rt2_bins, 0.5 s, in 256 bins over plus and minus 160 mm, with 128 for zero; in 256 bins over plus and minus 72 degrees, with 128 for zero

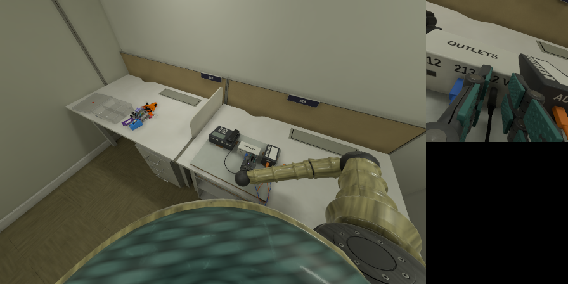R 620 -346 85, 75 -56 -35, -59 -80 1, 24. Camera 126 -11 897, 63 -8 -77, -13 -99 0

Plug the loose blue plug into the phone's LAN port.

0 88 139 148 132 135 142 180
